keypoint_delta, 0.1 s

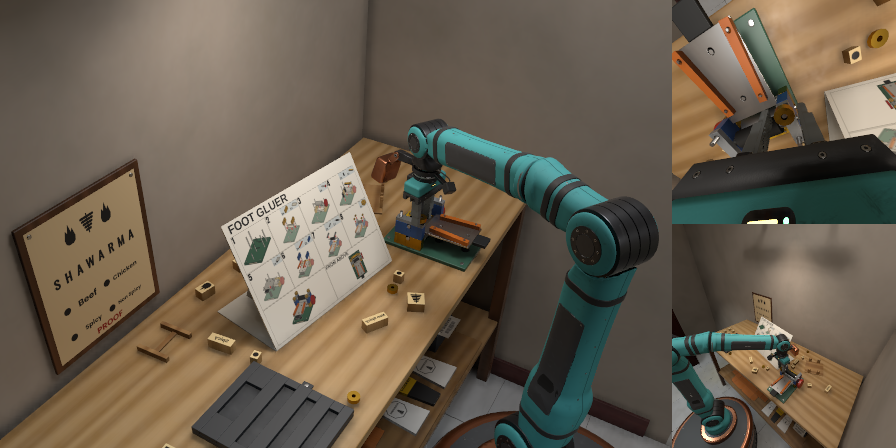R 234 1001 1433, 0 100 0, -68 0 -73, 36. Base. Camera 1110, 1 58 81, 100 -2 0

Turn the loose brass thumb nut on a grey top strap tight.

R500500500485500484515500516 B500500500
